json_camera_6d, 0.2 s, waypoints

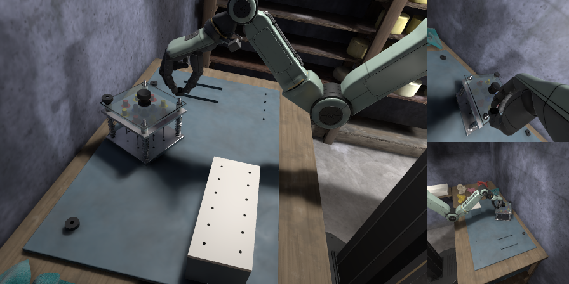R -93 -155 790, -18 74 65, -98 -14 -11, 16, tips 20 36 148, 31 69 149, 8 74 150, -13 51 69. Base. Camera 1493, 12 -75 -66
{"arm": {"position": [-0.093, -0.155, 0.790], "rotation": [-0.007, 0.660, -0.751, -0.983, -0.141, -0.114], "gripper": 0.016, "thumb": [0.020, 0.036, 0.148], "index": [0.031, 0.069, 0.149], "middle": [0.008, 0.074, 0.150], "ring": [-0.013, 0.051, 0.069]}, "base": [0.000, 0.000, 0.000]}

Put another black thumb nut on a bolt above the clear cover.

{"arm": {"position": [-0.095, -0.149, 0.791], "rotation": [-0.013, 0.657, -0.754, -0.982, -0.149, -0.113], "gripper": 0.001, "thumb": [0.020, 0.042, 0.147], "index": [0.030, 0.067, 0.149], "middle": [0.008, 0.069, 0.148], "ring": [-0.013, 0.051, 0.069]}, "base": [0.000, 0.000, 0.000]}
